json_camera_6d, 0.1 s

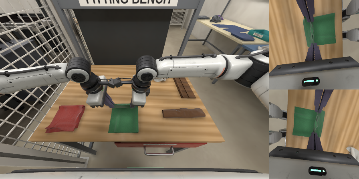R -10 82 481, -18 56 81, -1 -83 56, 2. L -124 84 486, 17 55 82, 0 83 -56, 3. Base. Head 0 49. Camera 1372, 0 -66 -75
{"right": {"position": [-0.010, 0.082, 0.481], "rotation": [-0.985, -0.093, -0.148, -0.007, -0.826, 0.564], "gripper": 0.002}, "left": {"position": [-0.124, 0.084, 0.486], "rotation": [0.985, -0.097, -0.140, 0.001, 0.827, -0.562], "gripper": 0.003}, "base": [0.000, 0.000, 0.000], "head": [-0.001, 0.850]}

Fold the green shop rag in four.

{"right": {"position": [-0.010, 0.103, 0.481], "rotation": [-0.985, -0.089, -0.151, -0.007, -0.840, 0.542], "gripper": 0.000}, "left": {"position": [-0.124, 0.103, 0.486], "rotation": [0.985, -0.093, -0.143, 0.001, 0.842, -0.540], "gripper": 0.002}, "base": [0.000, 0.000, 0.000], "head": [-0.001, 0.849]}
